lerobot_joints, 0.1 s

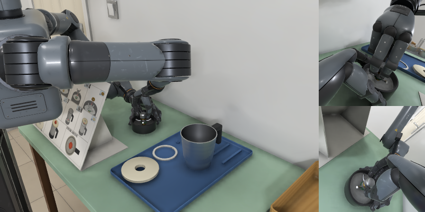R joints 83 28 -93 98 108 -39 -41, 417 140 65, 0 -1 -100, -41 91 -1, 29, tips 18 25 123, 26 72 124, 6 71 124, -13 41 58. L joints 47 77 -104 107 38 32 76, 424 154 24, -26 -79 -55, -92 38 -10, 93, tips 17 11 123, 29 -102 125, 6 -96 126, -14 -43 56. Torso joints 674. Base. Camera 140 -845 618, 29 84 -45, 94 -35 -4
{"right_j1.pos": 83.0, "right_j2.pos": 28.0, "right_j3.pos": -93.0, "right_j4.pos": 98.4, "right_j5.pos": 107.9, "right_j6.pos": -38.7, "right_j7.pos": -41.3, "right_grip.pos": 31, "right_thumb_x.pos": 17.6, "right_thumb_y.pos": 25.5, "right_thumb_z.pos": 123.0, "right_index_x.pos": 25.8, "right_index_y.pos": 71.7, "right_index_z.pos": 124.5, "right_middle_x.pos": 5.6, "right_middle_y.pos": 71.1, "right_middle_z.pos": 124.0, "right_ring_x.pos": -13.4, "right_ring_y.pos": 41.1, "right_ring_z.pos": 58.0, "left_j1.pos": 46.9, "left_j2.pos": 77.4, "left_j3.pos": -104.3, "left_j4.pos": 107.1, "left_j5.pos": 38.3, "left_j6.pos": 32.5, "left_j7.pos": 75.6, "left_grip.pos": 97, "left_thumb_x.pos": 17.2, "left_thumb_y.pos": 10.7, "left_thumb_z.pos": 122.6, "left_index_x.pos": 28.7, "left_index_y.pos": -102.4, "left_index_z.pos": 124.6, "left_middle_x.pos": 5.6, "left_middle_y.pos": -95.9, "left_middle_z.pos": 125.8, "left_ring_x.pos": -13.6, "left_ring_y.pos": -43.0, "left_ring_z.pos": 56.3, "t1.pos": 673.9, "forward.pos": 0.0, "left.pos": 0.0, "turn_left.pos": 0.0}

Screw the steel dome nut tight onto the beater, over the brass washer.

{"right_j1.pos": 78.3, "right_j2.pos": 21.3, "right_j3.pos": -84.6, "right_j4.pos": 86.4, "right_j5.pos": 115.2, "right_j6.pos": -58.7, "right_j7.pos": -67.7, "right_grip.pos": 32, "right_thumb_x.pos": 17.4, "right_thumb_y.pos": 24.1, "right_thumb_z.pos": 122.4, "right_index_x.pos": 25.5, "right_index_y.pos": 72.2, "right_index_z.pos": 124.5, "right_middle_x.pos": 5.6, "right_middle_y.pos": 71.5, "right_middle_z.pos": 124.0, "right_ring_x.pos": -13.4, "right_ring_y.pos": 41.1, "right_ring_z.pos": 59.6, "left_j1.pos": 47.3, "left_j2.pos": 77.2, "left_j3.pos": -104.8, "left_j4.pos": 106.8, "left_j5.pos": 38.1, "left_j6.pos": 32.1, "left_j7.pos": 76.5, "left_grip.pos": 81, "left_thumb_x.pos": 19.8, "left_thumb_y.pos": -11.8, "left_thumb_z.pos": 126.7, "left_index_x.pos": 29.7, "left_index_y.pos": -91.4, "left_index_z.pos": 126.6, "left_middle_x.pos": 3.6, "left_middle_y.pos": -89.3, "left_middle_z.pos": 125.7, "left_ring_x.pos": -13.4, "left_ring_y.pos": -42.6, "left_ring_z.pos": 56.7, "t1.pos": 673.9, "forward.pos": 0.1, "left.pos": 0.0, "turn_left.pos": 0.0}
